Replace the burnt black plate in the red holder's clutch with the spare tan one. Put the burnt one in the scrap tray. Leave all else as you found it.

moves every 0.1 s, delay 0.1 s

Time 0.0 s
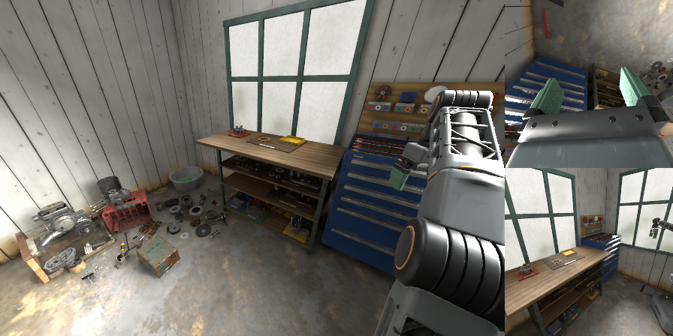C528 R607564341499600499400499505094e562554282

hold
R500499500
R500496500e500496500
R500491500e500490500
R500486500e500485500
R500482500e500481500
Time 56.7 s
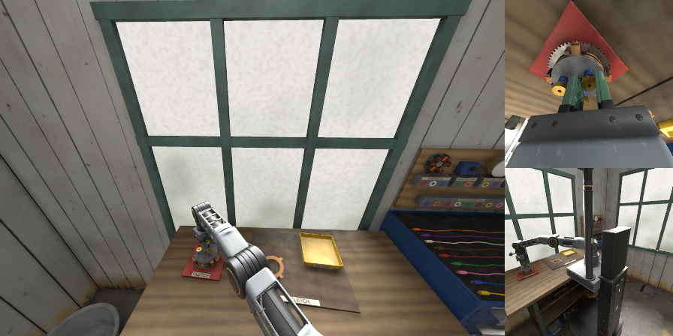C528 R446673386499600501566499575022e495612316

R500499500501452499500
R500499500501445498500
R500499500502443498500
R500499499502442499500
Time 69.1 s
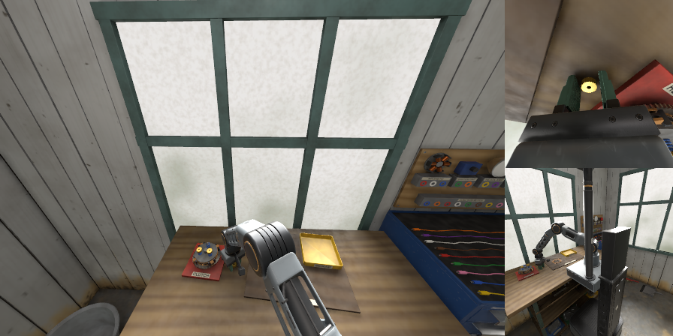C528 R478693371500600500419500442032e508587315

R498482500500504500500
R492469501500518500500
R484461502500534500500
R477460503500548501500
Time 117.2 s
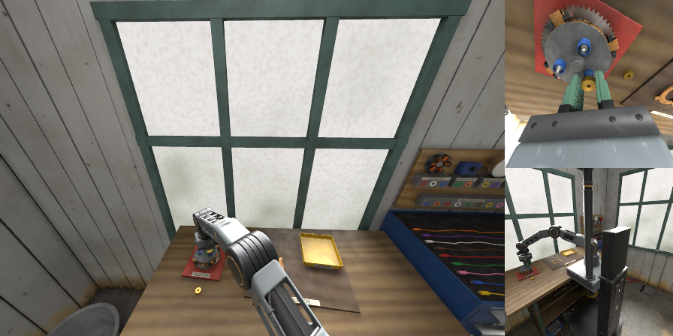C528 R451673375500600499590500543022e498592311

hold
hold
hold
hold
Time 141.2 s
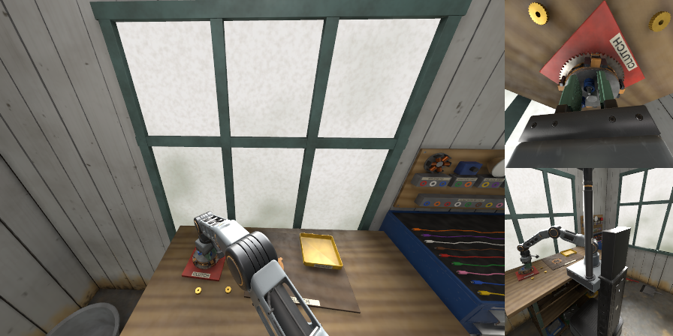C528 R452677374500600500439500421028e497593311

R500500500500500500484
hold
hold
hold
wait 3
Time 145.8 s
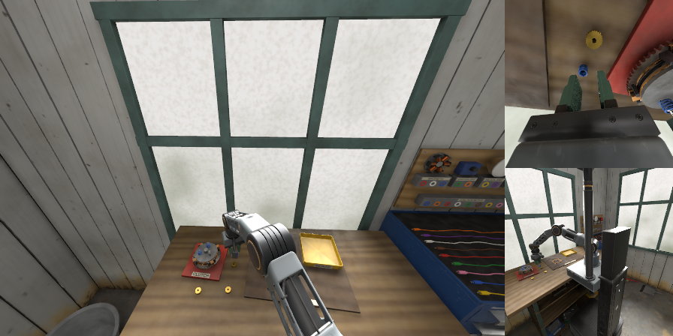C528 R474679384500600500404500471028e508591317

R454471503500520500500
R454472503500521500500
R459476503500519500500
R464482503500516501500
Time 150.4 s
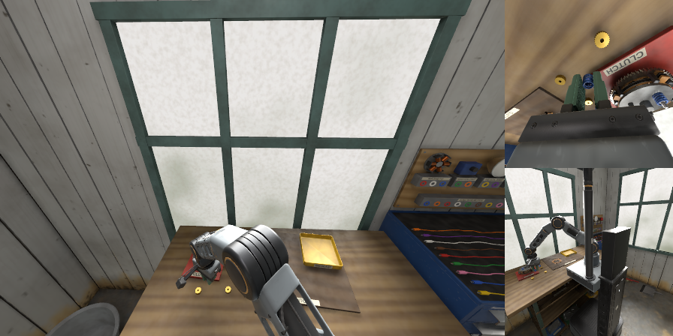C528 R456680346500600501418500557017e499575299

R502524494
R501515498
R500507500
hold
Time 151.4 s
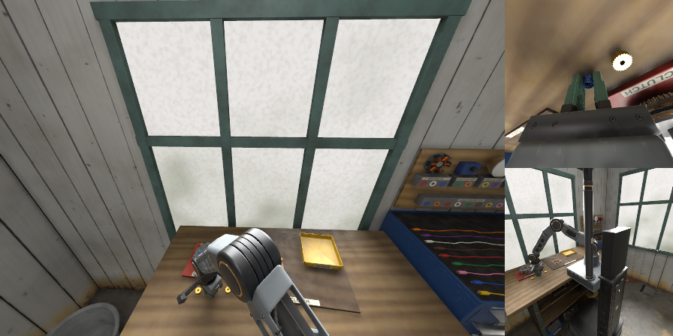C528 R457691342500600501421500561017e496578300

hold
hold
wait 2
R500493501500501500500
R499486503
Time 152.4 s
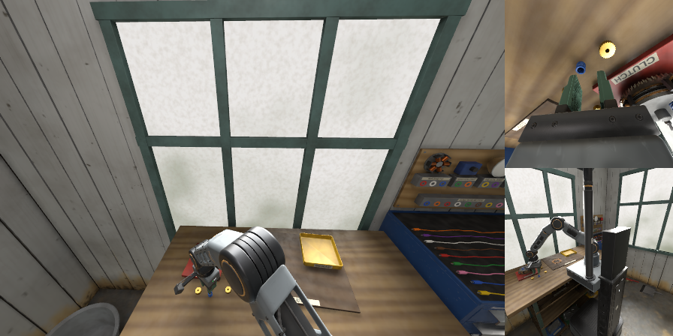C528 R454680347500600501427500568028e498577300

R475473544499519500500
R475475543500519500500
R477477539501518500500
R480481535501515501500
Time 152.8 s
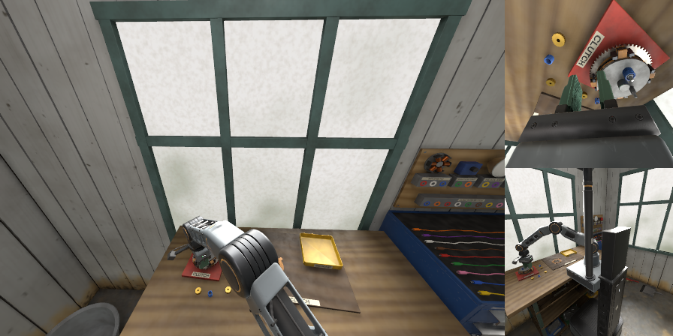C528 R445670363501600499445501583028e495585305

R484492527501511501500
R488504519500508501500
R493511510500505500500
R497513505
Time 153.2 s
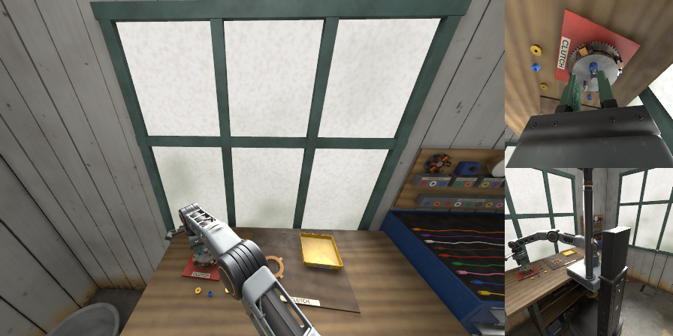C528 R438667375500600500460500592028e492602311

R499508501
hold
hold
R500503500
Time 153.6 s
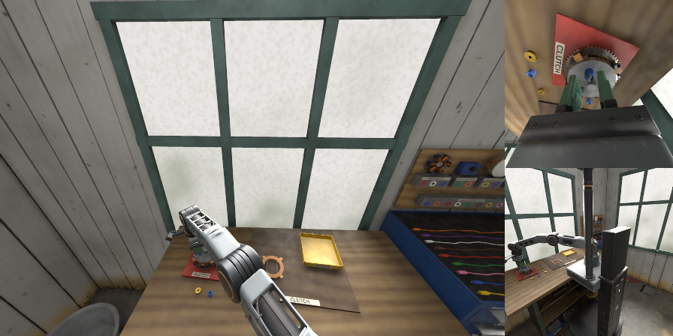C528 R438670376500600500462500593028e491606312

R500508500
R500513500
R500514500
R500512500
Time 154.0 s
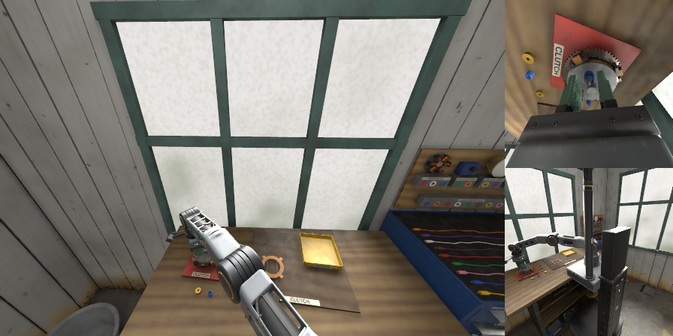C528 R438673376500600500462500592028e491608312

R500508501
hold
R501501500
hold
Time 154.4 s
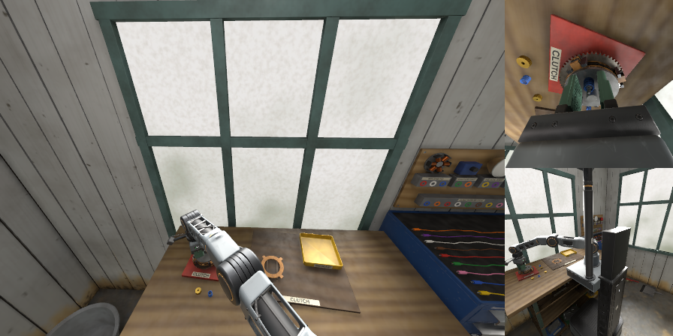C528 R438677376500600500462500592028e491610312

hold
R500500500500500500484
hold
hold
hold
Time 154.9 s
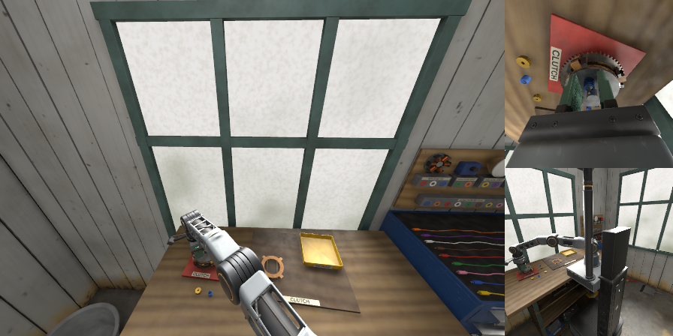C528 R438677376500600500462500592028e491609312

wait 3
R500500500500500500494
hold
hold
R500493500
R500485500
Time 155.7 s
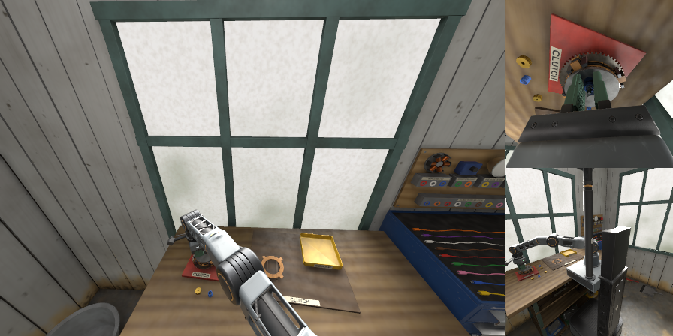C528 R438677376500600500462500592017e491609312

R500474499
R500469498500499501500
R498475492500496500500
R495488485500493500500
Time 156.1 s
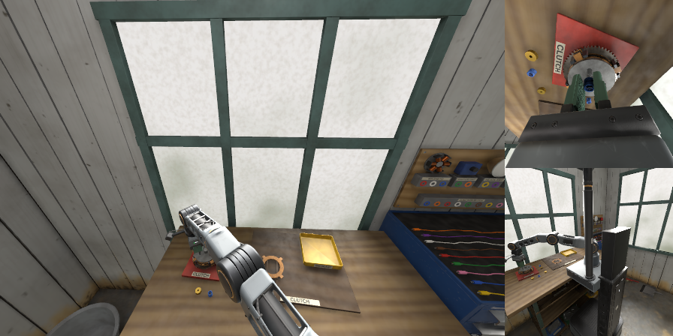C528 R438668376500600500461500592017e491604311

R491506474500487500500
R489520465500483500500
R487529458500480500500
R486532456500479500500
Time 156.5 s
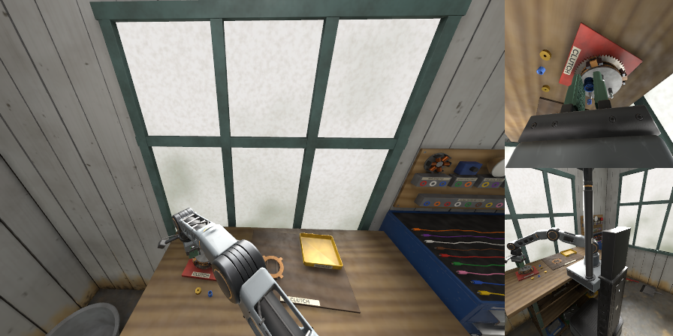C528 R434669366500600500446500584017e490595306

R487534457500479500500
R489534463500482500500
R492532475500488500500
R496528488500494500500
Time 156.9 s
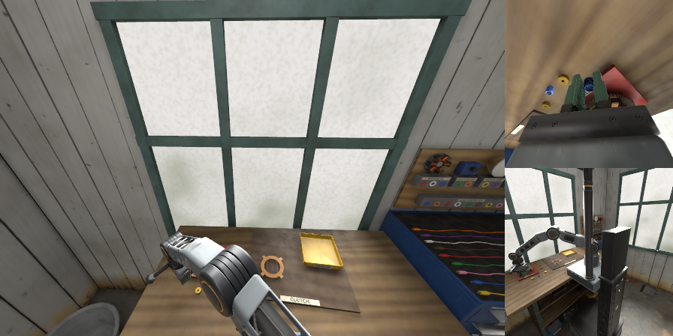C528 R429683349500600500424500566017e486592300

R499521496
R500513499
R500506500
hold
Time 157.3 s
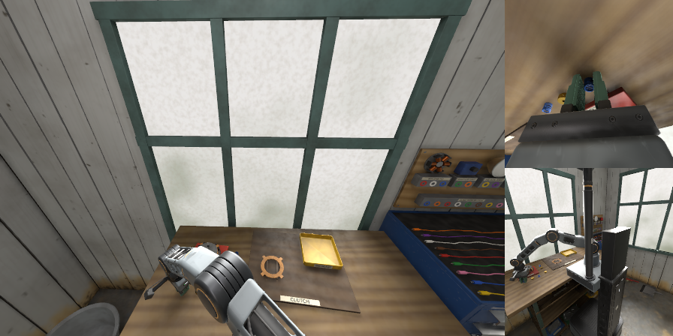C528 R428692345500600500421500561017e483596300

hold
R500501500500500500511
hold
hold
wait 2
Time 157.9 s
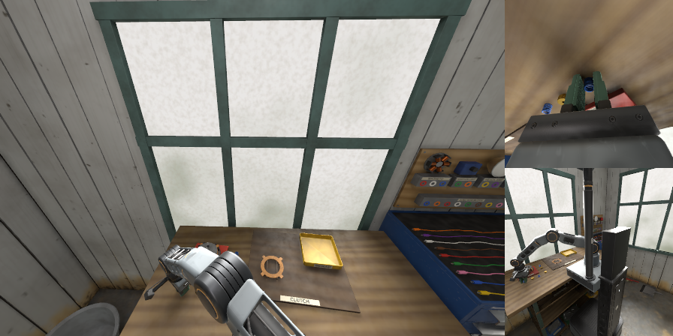C528 R428692345500600500421500561020e483597300

hold
hold
hold
R500493501
R501485502500499500500
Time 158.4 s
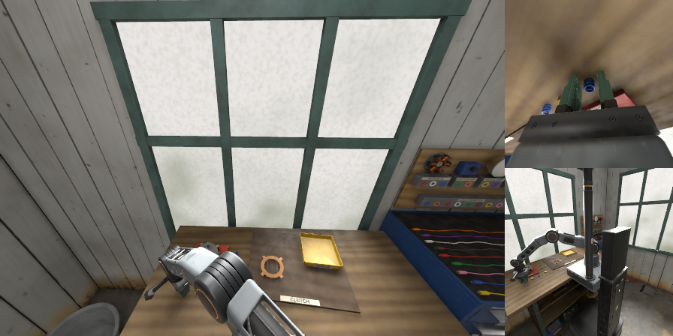C528 R428692345500600500421500561028e483597300

R505474509500496500500
R510468518500493500500
R515467532500488500500
R520470542500483500500
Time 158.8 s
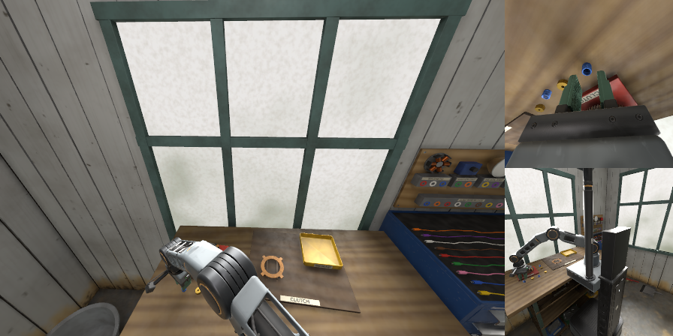C528 R430683349500600501418500557028e486592300

R523473548500481500500
R523474548500481499500
R522476545500482499500
R519480540500483500500
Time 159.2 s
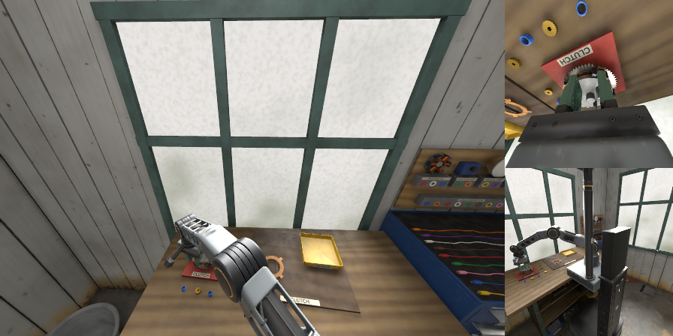C528 R438671368500600500406500534028e492594307

R515492531500487500500
R510504522501491500500
R505512512501495499500
R502512505
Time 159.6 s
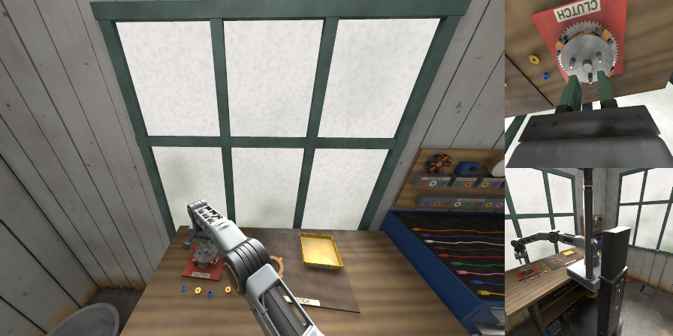C528 R445667381500600500401500515028e495603314

R501508501500500500500
R500503500
hold
hold
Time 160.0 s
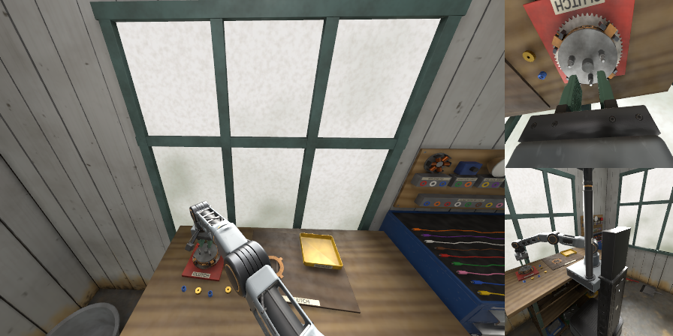C528 R446670382500600500401500513028e495606315

R500505500
R500510500
R500515500
R500516500
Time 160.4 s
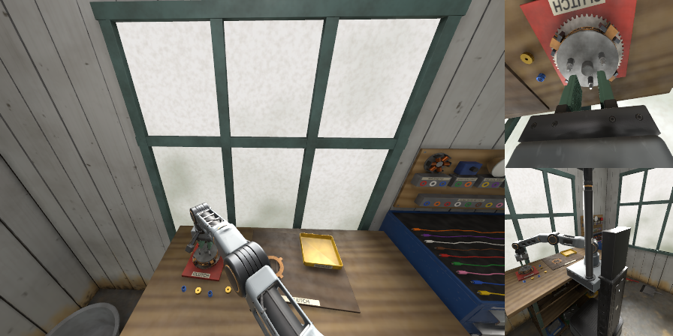C528 R446673382500600500401500514028e495607315

R500514500
R500509500
R500504500
hold
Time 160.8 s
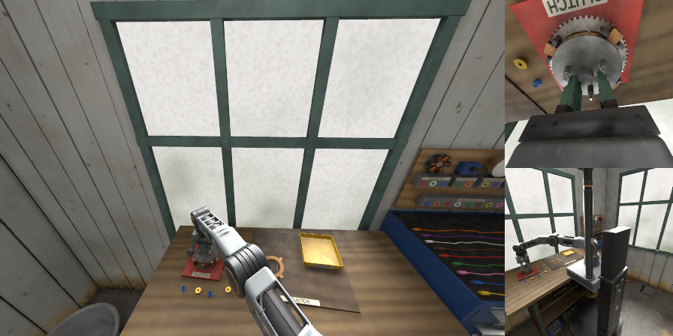C528 R446678382500600500401500514028e494609315

hold
R500500500500500500472
hold
hold
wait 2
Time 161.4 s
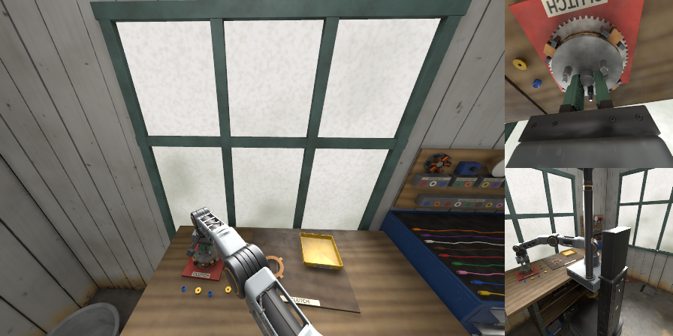C528 R446678382500600500401500514019e494610315

hold
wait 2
R500493500
R500487500
R500480500
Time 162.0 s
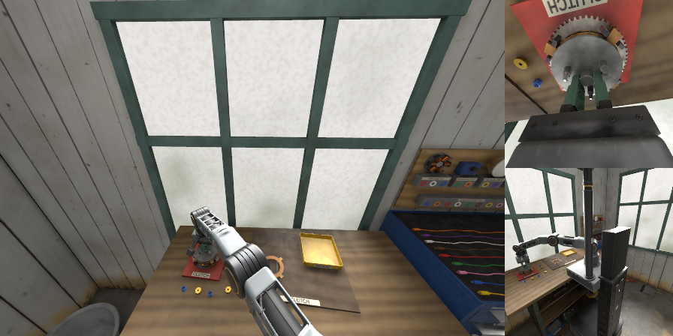C528 R446676382500600500401500514019e495609315

R501475499
R501469497
R501468493
R500479482
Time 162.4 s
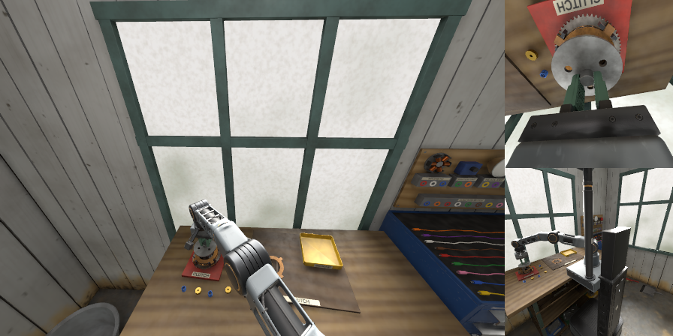C528 R446664381500600500401500514019e495601314

R500494469
R501507455
R502515447
R502521442
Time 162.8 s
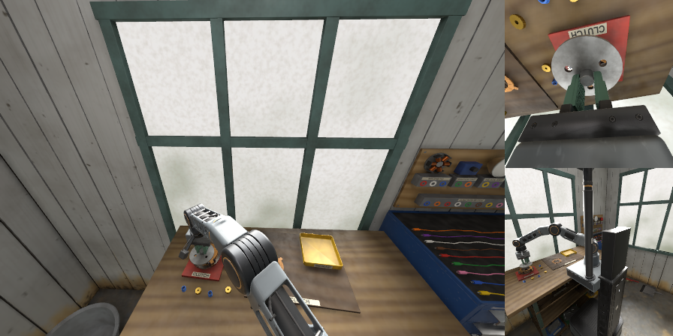C528 R446665367500600501401500514019e496587307

R502524441499500500500
R502525440
R502525441
R501526445
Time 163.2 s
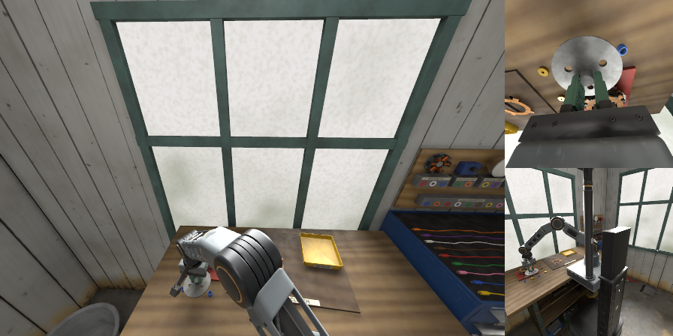C528 R446675343500600501401500514019e496575296

R501527451
R501529466
R501528481
R501523493
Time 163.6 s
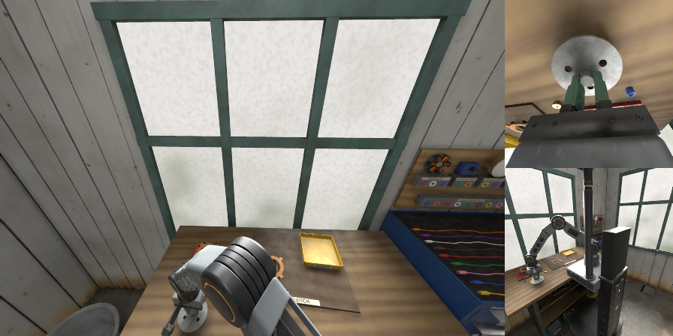C528 R446686325500600500401500514019e493573290

R500515498
R500506500
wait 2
R500502500500501500510
R500502500500500500509
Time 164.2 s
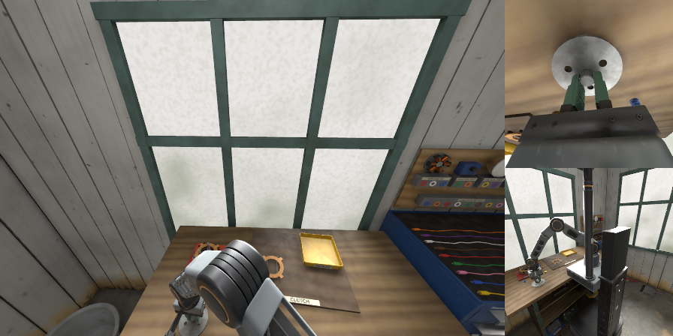C528 R446691324500600500401500514019e490577291

hold
hold
hold
hold
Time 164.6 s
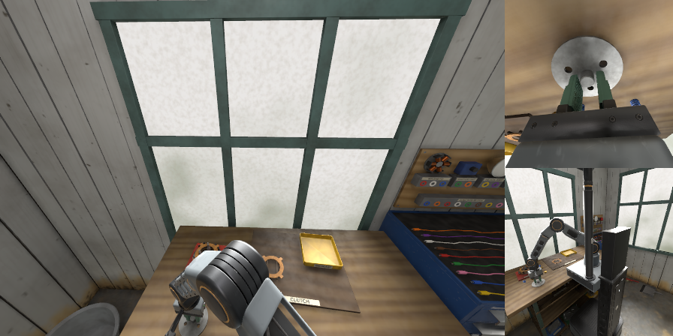C528 R446692324500600500401500514028e490577291

hold
hold
R500493500
R500485501499502500500
R500474507497508501500
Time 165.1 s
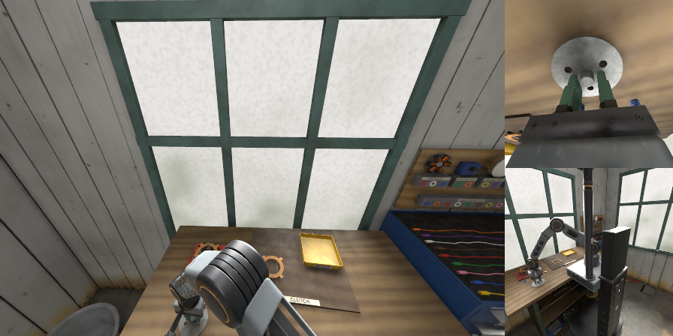C528 R446691324500600500401500514028e490577291

R499468515495516502500
R497469527492528503500
R495474536488538505500
R494478542487544508500
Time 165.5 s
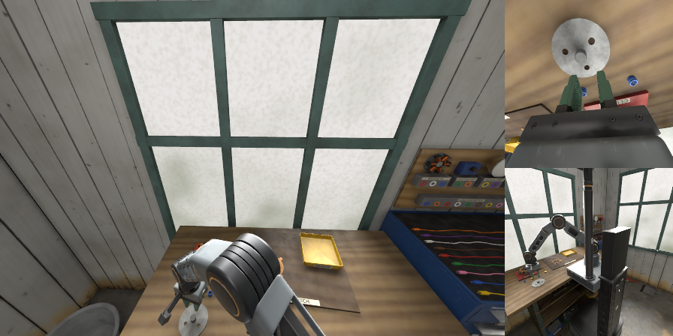C528 R446679330497600494407499536028e495573292

R493478544488545511500
R493478545490545512500
R493478546492545513500
R493479545495543514500
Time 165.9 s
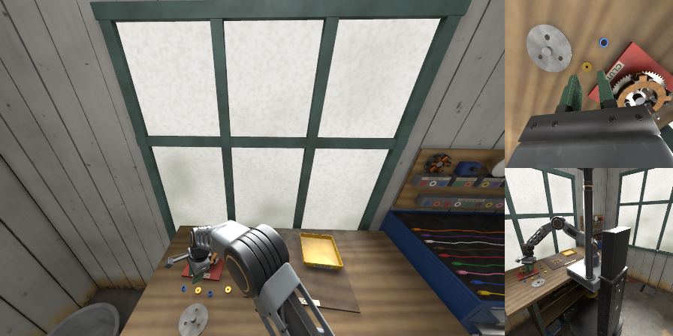C528 R443670348475596485448500585028e501576301

R494482542498540514500
R495493533499532511500
R497504524500523508500
R498512513501512504500
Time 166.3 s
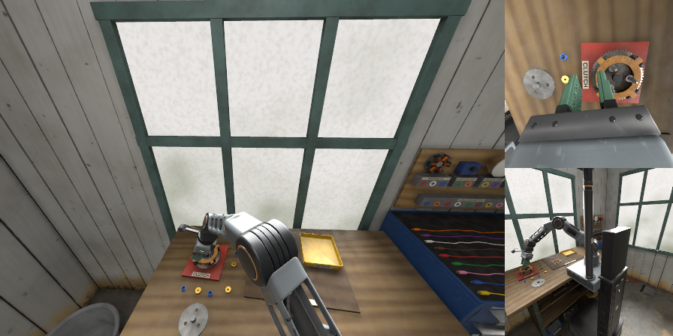C528 R440663365453589501502500600028e505576305

R500513505501505502500
R500508500
hold
hold
